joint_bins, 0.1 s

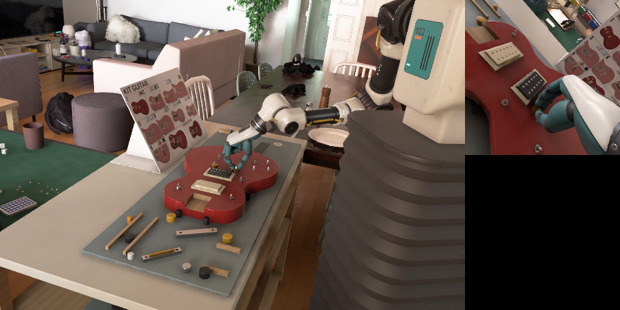R joints -24 33 114 11 -54 33, 341 -378 72, 0 0 -100, 97 -23 0, 6, tips 14 38 122, 23 58 124, 6 59 125, -10 42 57, -21 42 52. Torso joints 444. Base. Camera 611 740 604, -20 -90 -40, -98 18 9

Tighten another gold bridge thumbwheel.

138 111 122 100 107 157 1 128 129 127 127 127 127 128 127 127 128 128 128 128 128 128 128 128 128 128
